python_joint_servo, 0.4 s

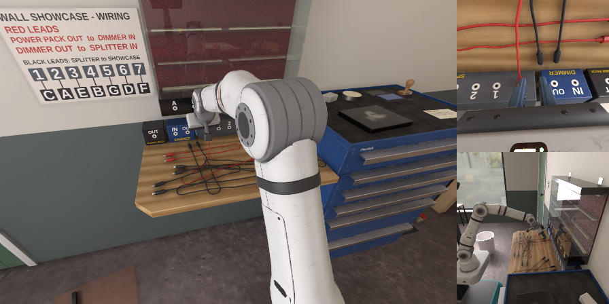R joints -15 23 89 -3 32 4, 716 170 69, 57 13 -81, -21 98 0, 23. Torso joints 283. Base. Camera 11 141 480, 80 -9 -59, -11 -99 0
arm.servo_j([-0.261, 0.400, 1.561, -0.047, 0.558, 0.078])
arm.gripper.move(0.023)
torso.move(0.283)
base.move(0.000, 0.000, 0.000)

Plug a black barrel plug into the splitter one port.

arm.servo_j([-0.275, 0.423, 1.563, 0.016, 0.547, -0.017])
